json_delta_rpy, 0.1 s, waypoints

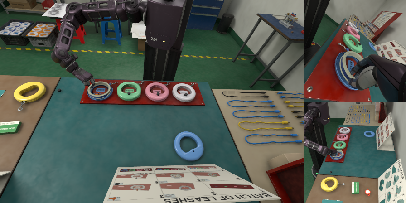R 385 -308 43, 2 12 -99, 2 99 12, 6, tips 14 29 105, 21 48 106, 5 48 105, -9 36 47, -18 35 42. Base. Camera 864 138 648, -63 -11 -77, -28 95 10

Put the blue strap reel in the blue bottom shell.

{"arm": {"position": {"x": -0.1, "y": -0.2, "z": -1.8}, "rotation": {"roll": -1.0, "pitch": 1.4, "yaw": 2.2}, "grip": 0.00, "thumb": {"thumb_x": 1.2, "thumb_y": 11.6, "thumb_z": -3.7}, "index": {"index_x": -1.7, "index_y": -6.9, "index_z": -1.7}, "middle": {"middle_x": 0.0, "middle_y": -5.0, "middle_z": -3.0}, "ring": {"ring_x": 0.7, "ring_y": -1.5, "ring_z": 0.8}, "little": {"little_x": 0.6, "little_y": -0.9, "little_z": 0.7}}}
